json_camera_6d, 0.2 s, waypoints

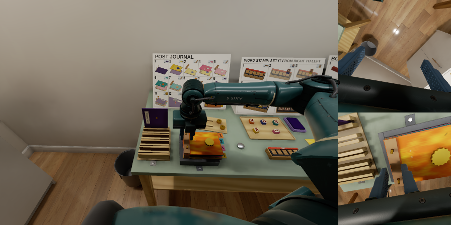R 68 94 554, 0 73 69, 100 1 0, 26. L -414 52 132, 0 74 67, -93 25 -28, 110. Base. Head -22 42. Camera 542, 0 -74 -67
{"right": {"position": [0.068, 0.094, 0.554], "rotation": [0.007, -0.686, 0.728, 1.000, 0.006, -0.004], "gripper": 0.026}, "left": {"position": [-0.414, 0.052, 0.132], "rotation": [0.374, 0.620, -0.689, -0.927, 0.250, -0.278], "gripper": 0.110}, "base": [0.000, 0.000, 0.000], "head": [-0.383, 0.732]}

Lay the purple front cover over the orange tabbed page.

{"right": {"position": [0.056, 0.071, 0.545], "rotation": [-0.132, -0.680, 0.721, 0.991, -0.087, 0.099], "gripper": 0.022}, "left": {"position": [-0.414, 0.052, 0.132], "rotation": [0.374, 0.620, -0.689, -0.927, 0.251, -0.278], "gripper": 0.110}, "base": [0.000, 0.000, 0.000], "head": [-0.383, 0.732]}
